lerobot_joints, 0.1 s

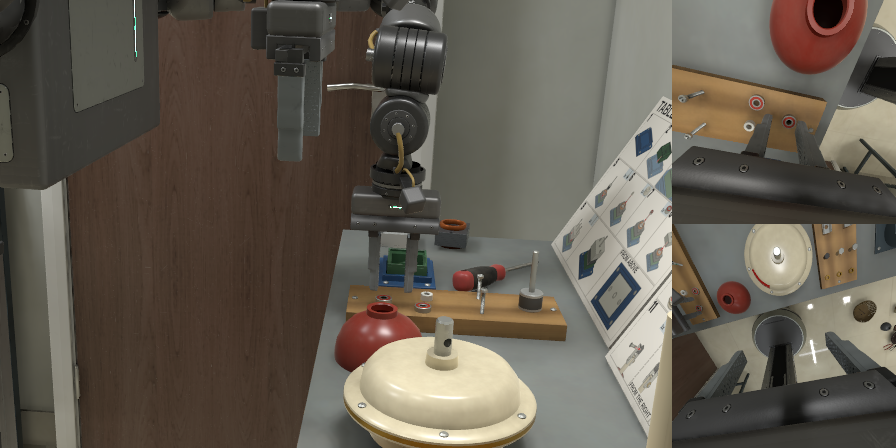R joints 123 22 -93 135 -74 28 -154, 362 -134 294, 0 0 -100, 0 -100 0, 110. L joints 95 19 -115 113 -67 -5 93, 447 143 54, 0 0 -100, -100 -3 0, 33. Torso joints 752. Base. Camera 475 -918 444, -9 95 -29, 99 11 4
{"right_j1.pos": 123.0, "right_j2.pos": 22.4, "right_j3.pos": -93.3, "right_j4.pos": 134.8, "right_j5.pos": -74.1, "right_j6.pos": 28.0, "right_j7.pos": -154.5, "right_grip.pos": 100, "left_j1.pos": 94.6, "left_j2.pos": 18.8, "left_j3.pos": -114.8, "left_j4.pos": 112.5, "left_j5.pos": -66.9, "left_j6.pos": -4.6, "left_j7.pos": 93.5, "left_grip.pos": 30, "t1.pos": 751.7, "forward.pos": 0.0, "left.pos": 0.0, "turn_left.pos": 0.0}

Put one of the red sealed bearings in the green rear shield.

{"right_j1.pos": 122.7, "right_j2.pos": 22.4, "right_j3.pos": -93.4, "right_j4.pos": 134.9, "right_j5.pos": -74.0, "right_j6.pos": 27.6, "right_j7.pos": -154.5, "right_grip.pos": 100, "left_j1.pos": 95.7, "left_j2.pos": 17.0, "left_j3.pos": -115.0, "left_j4.pos": 106.4, "left_j5.pos": -66.3, "left_j6.pos": -1.1, "left_j7.pos": 89.6, "left_grip.pos": 30, "t1.pos": 753.6, "forward.pos": 0.0, "left.pos": 0.0, "turn_left.pos": 0.0}
